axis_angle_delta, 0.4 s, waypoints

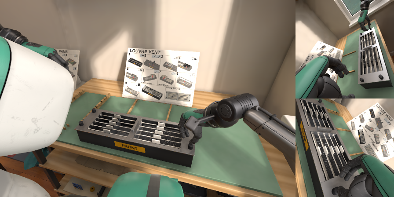R 411 -294 116, 4 2 -100, 85 53 4, 18, tips 14 31 123, 24 64 125, 6 64 125, -10 41 64, -21 39 59. L 511 202 268, 5 -20 -98, -26 94 -21, 46, tips 15 -16 124, 24 -77 125, 6 -77 126, -10 -40 66, -21 -39 59. Base. Camera 24 -216 499, 84 12 -52, 14 -99 -1

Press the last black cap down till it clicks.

right position: -0.2 -0.1 0.6; rotation: 0.27 0.87 0.42 0.2; gripper: 1.9; thumb: 0.0 -0.1 0.1; index: 0.0 -0.1 0.0; middle: 0.0 -0.1 0.0; ring: 0.0 -0.1 0.2; little: 0.0 0.0 0.0
left position: 0.1 -0.1 -0.2; rotation: 0.80 0.37 0.47 0.3; gripper: 4.6; thumb: 0.0 0.0 0.0; index: 0.0 0.0 0.0; middle: 0.0 0.0 0.0; ring: 0.0 0.0 0.0; little: -0.1 0.0 0.0
base: 0.0 0.0 0.0
